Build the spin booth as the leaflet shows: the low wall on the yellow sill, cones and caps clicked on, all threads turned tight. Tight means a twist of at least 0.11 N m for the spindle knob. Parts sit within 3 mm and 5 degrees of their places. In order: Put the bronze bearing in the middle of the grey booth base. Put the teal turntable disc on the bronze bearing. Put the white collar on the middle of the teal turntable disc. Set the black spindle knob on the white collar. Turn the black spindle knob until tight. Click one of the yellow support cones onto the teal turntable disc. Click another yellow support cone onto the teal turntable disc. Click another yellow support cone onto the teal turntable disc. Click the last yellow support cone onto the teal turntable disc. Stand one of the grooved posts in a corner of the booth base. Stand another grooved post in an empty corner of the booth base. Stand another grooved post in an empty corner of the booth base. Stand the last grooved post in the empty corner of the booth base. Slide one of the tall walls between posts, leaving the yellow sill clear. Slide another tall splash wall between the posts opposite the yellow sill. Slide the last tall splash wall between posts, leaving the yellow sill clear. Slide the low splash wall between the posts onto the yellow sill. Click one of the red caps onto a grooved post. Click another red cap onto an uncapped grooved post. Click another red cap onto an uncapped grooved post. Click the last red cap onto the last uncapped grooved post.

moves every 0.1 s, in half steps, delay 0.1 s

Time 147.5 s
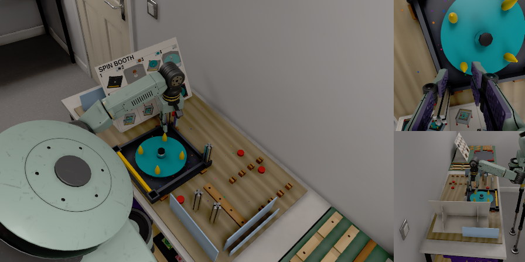C548 R491717452500600502411501455038e422684399

R508520444496514500500
R506514464497508499500
R503508481497504499500
hold
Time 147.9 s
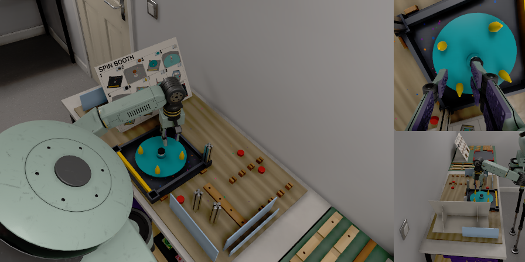C548 R493721439500600501407501464038e417686397

hold
hold
B499501500
B498504500
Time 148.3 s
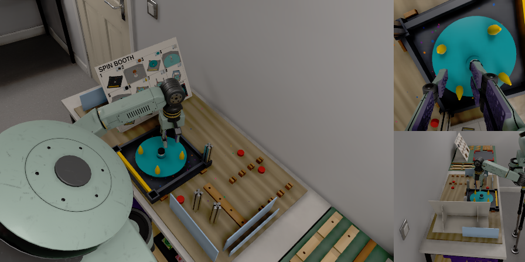C548 R493722438501600500406501465038e416687397

B495509500
B493515501
B490519501
B488523501
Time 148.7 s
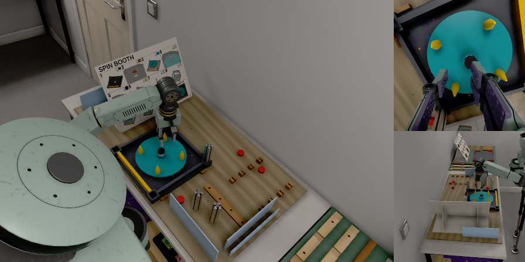C548 R488722440500600500407501465038e413687398

B485527500
B484531501
B482535501
R500500500 B481537501
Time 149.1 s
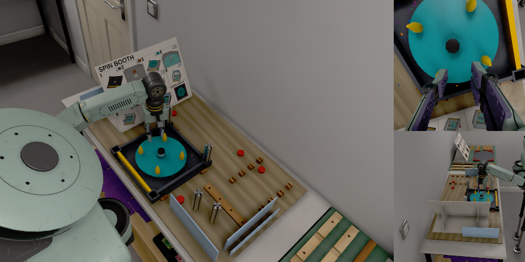C548 R475722445501600500407501464038e401687403

B479539501
B478541501
B478542501
B477544501
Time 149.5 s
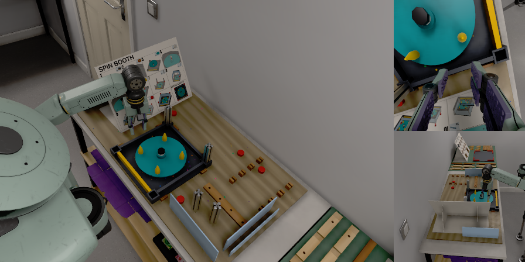C548 R457722453501600500407501464038e383687409

B477544502
B476544502
B477543501
B478543501
